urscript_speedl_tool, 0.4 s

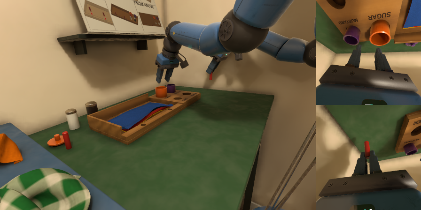R 265 132 882, -39 85 35, -67 0 -74, 13. L 15 143 787, -25 87 42, -86 0 -52, 39. Base. Camera 249, -2 33 94, 100 6 0

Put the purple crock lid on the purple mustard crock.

speedl(in_tool([0.000, 0.000, 0.000, 0.00, 0.00, 0.00]), a=5) # right
rq_move(234) # right
speedl(in_tool([0.012, 0.190, -0.007, -0.12, -0.14, -0.19]), a=5) # left
rq_move(161) # left
set_base([0.000, 0.000, 0.000])
